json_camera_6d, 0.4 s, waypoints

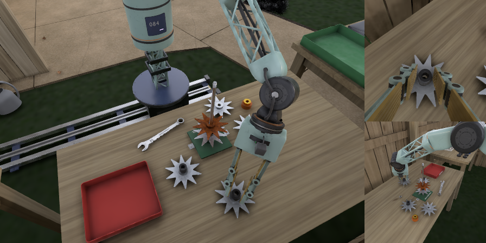R 177 227 681, -23 89 39, -87 -37 33, 38. Camera 741, -4 -62 -79
{"arm": {"position": [0.177, 0.227, 0.681], "rotation": [-0.442, 0.264, -0.857, -0.868, -0.367, 0.334], "gripper": 0.038}}

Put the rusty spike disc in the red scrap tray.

{"arm": {"position": [0.177, 0.224, 0.678], "rotation": [-0.441, 0.263, -0.858, -0.868, -0.367, 0.334], "gripper": 0.052}}
